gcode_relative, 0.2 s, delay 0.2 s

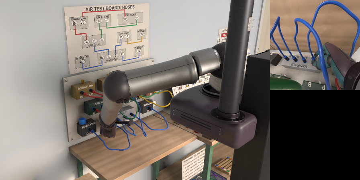R 619 46 946, 74 -67 -9, 0 14 -99, 0, tips 15 36 124, 16 59 125, 7 44 71, -9 40 64, -21 39 57. Base. Camera -405 790 1604, 71 -61 -35, -66 -75 0

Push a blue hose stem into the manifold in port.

G91 G1 X5.8 Y0.4 Z0.9 A0.0 B0.0 C0.0 S0.0
M100 (middle) 0.0 0.1 -1.5
M100 (ring) 0.0 0.0 -1.4
M100 (little) -0.5 -1.0 -0.5
M100 (base) -0.1 0.1 0.0
